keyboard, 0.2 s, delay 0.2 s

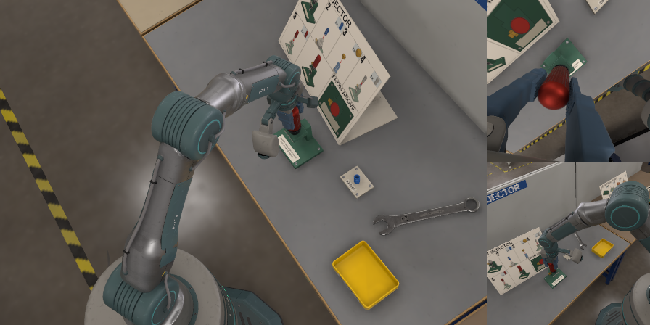R -113 1509 795, -1 100 1, -47 0 -88, 39. Base. Camera 1680, -14 90 41, 99 16 0

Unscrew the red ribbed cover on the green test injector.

> d7 w1 q23 x39
